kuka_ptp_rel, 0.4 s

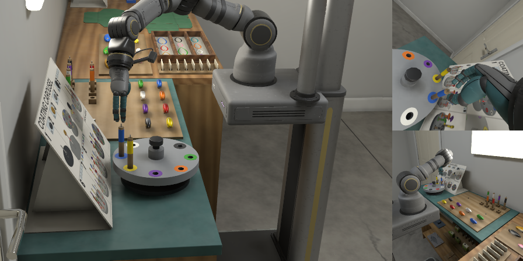R joints 3 64 70 70 -43 46 -26, 489 385 177, 1 1 -100, 19 98 2, 24, tips 12 21 105, 20 57 106, 5 57 105. Torso joints 582. Base. Camera 529 1759 785, -15 -89 -43, -99 14 5

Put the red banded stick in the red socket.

PTP_REL {A1 15.83, A2 -8.15, A3 0.25, A4 15.56, A5 1.97, A6 -7.30, A7 6.56}
GRIP(23.5)
